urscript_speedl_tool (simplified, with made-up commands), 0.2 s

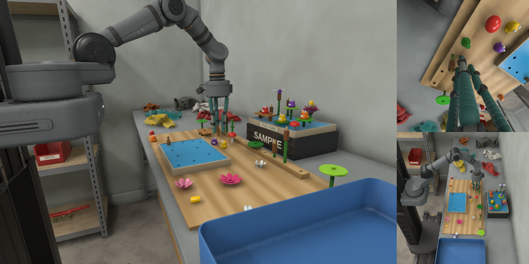R 73 236 903, 0 100 -1, 12 -1 -99, 28. Base. Camera 279, -1 26 96, 100 5 0

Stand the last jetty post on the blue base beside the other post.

speedl(in_tool([0.000, 0.001, 0.002, 0.00, 0.00, 0.00]), a=5)
rq_move(236)
set_base([0.000, 0.000, 0.00])
